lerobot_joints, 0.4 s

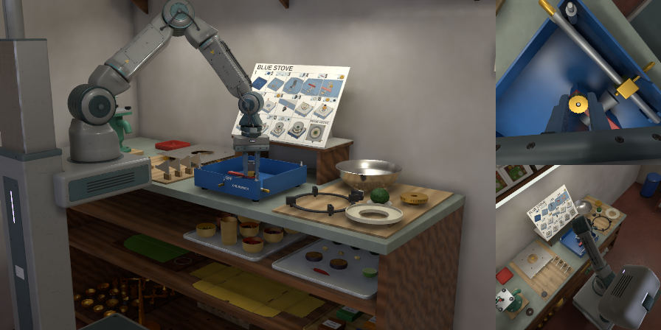R joints 12 44 -30 109 35 36 66, 457 -275 71, -1 0 -100, -76 64 1, 24. Torso joints 518. Base. Camera -855 -1404 508, 73 64 -23, 66 -75 0
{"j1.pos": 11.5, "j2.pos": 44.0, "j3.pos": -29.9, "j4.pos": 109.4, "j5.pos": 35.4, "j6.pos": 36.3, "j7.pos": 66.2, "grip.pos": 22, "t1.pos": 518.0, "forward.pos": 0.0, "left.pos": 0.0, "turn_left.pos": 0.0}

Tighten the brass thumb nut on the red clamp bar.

{"j1.pos": 8.1, "j2.pos": 45.8, "j3.pos": -34.9, "j4.pos": 109.1, "j5.pos": 41.1, "j6.pos": 38.8, "j7.pos": 84.1, "grip.pos": 0, "t1.pos": 518.0, "forward.pos": 0.0, "left.pos": 0.0, "turn_left.pos": 0.0}
